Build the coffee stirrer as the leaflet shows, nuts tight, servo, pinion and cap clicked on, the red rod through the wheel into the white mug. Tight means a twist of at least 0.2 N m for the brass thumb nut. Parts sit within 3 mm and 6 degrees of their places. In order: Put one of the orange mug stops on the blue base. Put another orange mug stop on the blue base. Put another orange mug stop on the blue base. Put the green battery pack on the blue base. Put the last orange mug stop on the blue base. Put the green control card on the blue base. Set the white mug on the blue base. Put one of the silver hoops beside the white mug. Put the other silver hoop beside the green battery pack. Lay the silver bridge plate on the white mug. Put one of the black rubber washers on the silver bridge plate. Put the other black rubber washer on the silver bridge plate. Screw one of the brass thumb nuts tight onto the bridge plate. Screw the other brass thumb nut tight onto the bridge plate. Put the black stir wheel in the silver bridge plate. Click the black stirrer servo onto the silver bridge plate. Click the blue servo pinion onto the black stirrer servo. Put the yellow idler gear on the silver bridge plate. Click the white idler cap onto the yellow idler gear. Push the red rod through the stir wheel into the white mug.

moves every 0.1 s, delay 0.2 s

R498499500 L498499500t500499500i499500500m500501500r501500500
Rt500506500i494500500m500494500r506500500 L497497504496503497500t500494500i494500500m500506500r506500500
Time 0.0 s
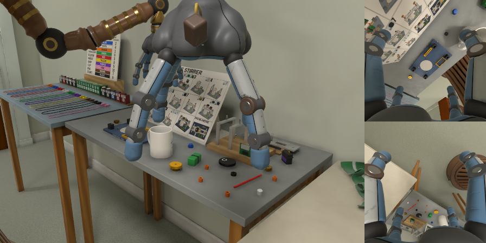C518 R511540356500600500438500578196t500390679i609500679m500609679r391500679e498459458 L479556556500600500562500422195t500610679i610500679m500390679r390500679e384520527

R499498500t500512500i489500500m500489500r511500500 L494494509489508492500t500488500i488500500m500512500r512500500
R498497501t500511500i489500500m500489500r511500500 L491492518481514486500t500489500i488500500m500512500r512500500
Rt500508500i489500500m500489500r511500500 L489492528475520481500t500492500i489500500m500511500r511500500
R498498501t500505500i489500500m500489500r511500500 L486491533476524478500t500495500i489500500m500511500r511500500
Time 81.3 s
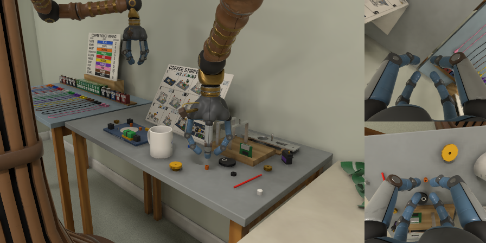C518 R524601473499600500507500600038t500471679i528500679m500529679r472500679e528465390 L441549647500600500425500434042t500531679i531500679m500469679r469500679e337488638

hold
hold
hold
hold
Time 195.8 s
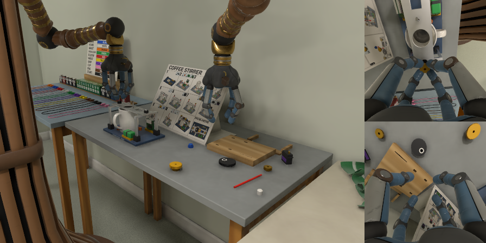C518 R537580505500600500430500571065t500453679i537500679m500537679r460500679e536472408 L433577570500600500486500401018t500518678i519500678m500481678r482500678e341519618

Rt500501500i495500499m500495499r504500499
Rt500501500i499500500m500499500r501500500
Ri499500500r501500500
Rt500505498i496500498m500496498r504500498 L499502501
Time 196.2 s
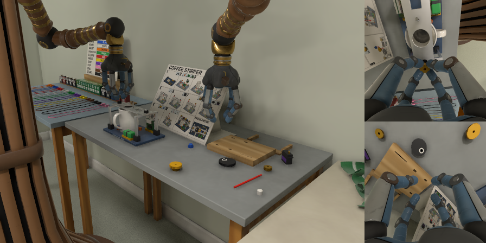C518 R537580505500600500430500571052t500462679i533500679m500533678r466500679e536472408 L433577570500600500486500401018t500518678i519500678m500481678r482500678e341519618

Rt500501500i501500500m500501500r501500500 L499504502
Ri500500499m500499500r501500500 L499504502499500500500
Rt500502500i496500499m500496499r504500499 L499504501
Rt500504499i494500498m500493498r506500498 L498504500
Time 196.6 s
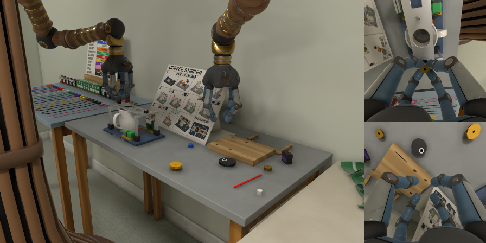C518 R537580505500600500430500571048t500464678i532500678m500532678r468500678e536472408 L433578570500600500485500401018t500518678i519500678m500481678r482500678e341519618

Rt500500501i503500501m500502501r498500501 L498504500i480500488r520500488
Rt500500501i505500502m500505502
L499499500
hold
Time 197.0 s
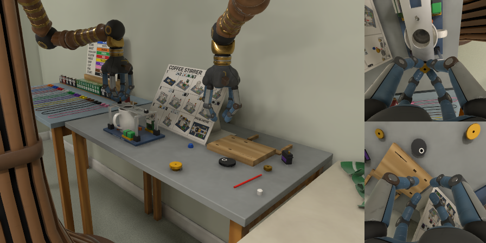C518 R537580505500600500430500571045t500466679i530500677m500530678r470500678e536472408 L433579570500600500485499401017t500518678i519500678m500481678r482500678e340519618

Rm500501500r499500500 L499500501
hold
hold
hold
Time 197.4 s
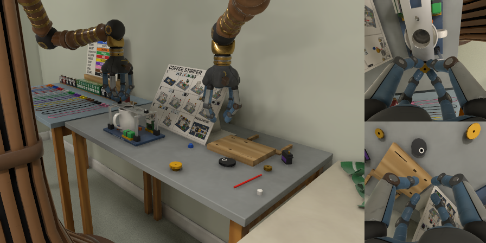C518 R537580505500600500430500571048t500466679i533500679m500533679r467500679e536472408 L433579570500600499485499401018t500518678i519500678m500481678r482500678e341519618

L498500501500501500500
L498501501500512500500
L499501501500525499500
L499501500500531499500
L499501501500533500500
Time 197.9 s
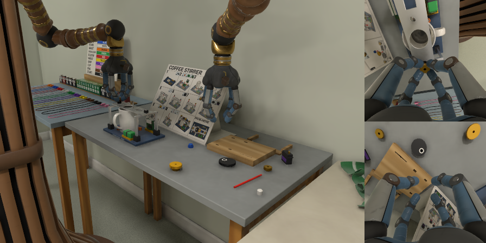C518 R537580505500600500430500571048t500466679i533500679m500533679r467500679e536472408 L433579570500600500473499404018t500518678i519500678m500481678r482500678e341517619

L499500501500533500500
L499500501500532500500
L499501501500532500500
L499501501500532500500
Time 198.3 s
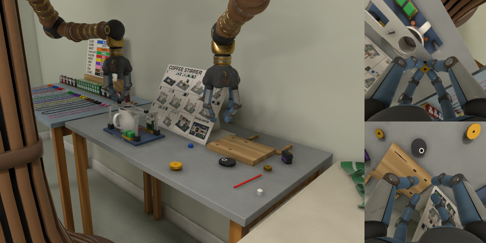C518 R537580505500600500430500571048t500466679i533500679m500533679r467500679e536472408 L433579571500600500430500428018t500518678i519500678m500481678r482500678e346507628

L499501501500532500500
L500501501500532500500
L499501501500533500500
L499501501499533500500
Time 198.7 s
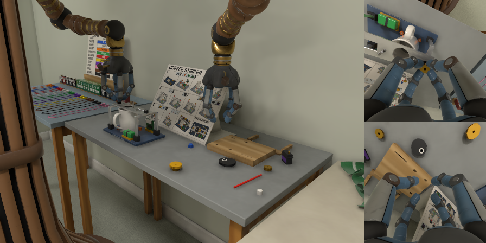C518 R537580505500600500430500571048t500466679i533500679m500533679r467500679e536472408 L433579571500600500405500470017t500518678i519500678m500481678r482500678e352497635

L500501501499532500500
L499501501500532500500
L499501501500532500500i480501489r519499489
L500502500500532499500
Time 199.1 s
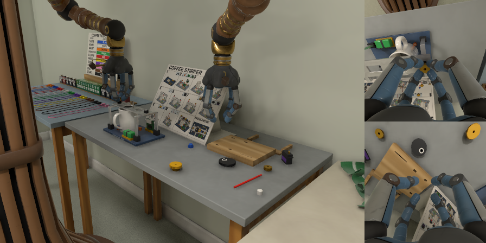C518 R537580505500600500430500571048t500466679i533500679m500533679r467500679e536472408 L433580571499600500402499519017t500518678i519500678m500481678r482500678e359486640

L499502500500532499500
L499501501500533500500
L499501501500533500500
L499502501500532500500
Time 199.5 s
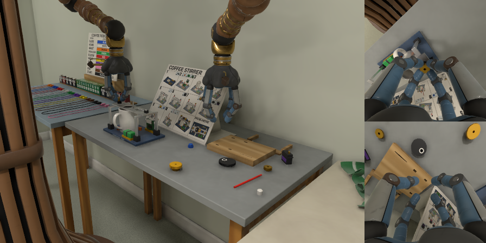C518 R537580505500600500430500571048t500466679i533500679m500533679r467500679e536472408 L433580571500600500423500563017t500518678i519500678m500481678r482500678e367476644

L500502500500532500500
L499501500500532500500
L499501501500532500500
L499502501500532500500
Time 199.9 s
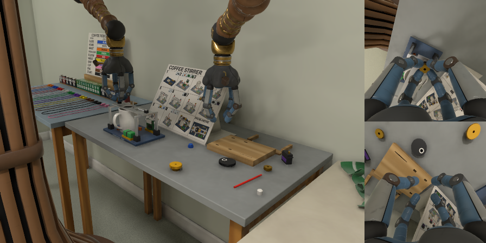C518 R537580505500600500430500571048t500466679i533500679m500533679r467500679e536472408 L433580571500600501462499593018t500518678i519500678m500481678r482500678e375465645

L499502500500532500500
L499501500500533500500
L499501501500533500500
L499502500500532500500
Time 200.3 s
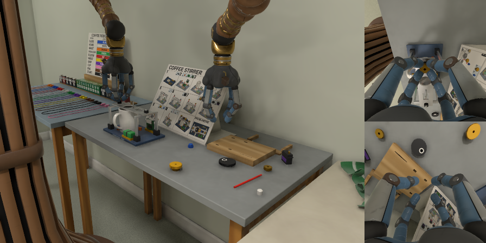C518 R537580505500600500430500571048t500466679i533500679m500533679r467500679e536472408 L433580571500600501510499599018t500518678i519500678m500481678r482500678e384456645

L499501500500532500500
L499501500500532500500
L499501500499532500500
L499501501500532500500t500486492i480502489
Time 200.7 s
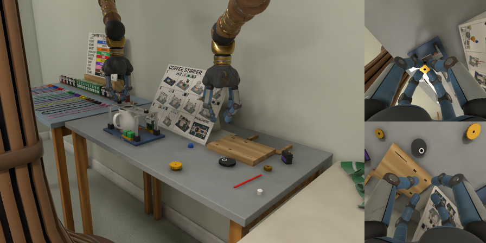C518 R537580505500600500430500571048t500466679i533500679m500533679r467500679e536472408 L433580571500600501557499582018t500518678i519500678m500480678r482500678e393446642

L498501501500531500500
L498501500500520500500
L499501500500507500500
hold
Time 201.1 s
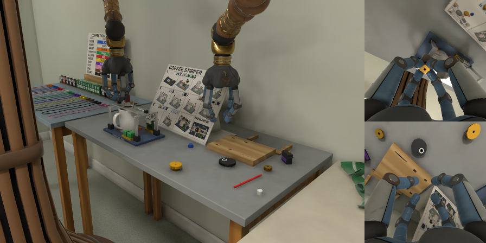C518 R537580505500600500430500571048t500466679i533500679m500533679r467500679e536472408 L433580570500600500587500549018t500518678i519500678m500480678r482500678e401437639

hold
Lt500488493i483502491m500516491r515500492
Lt500496498i494501497m500506497r506500497e496506502
Lt500501500i501500500m500499500r499500500
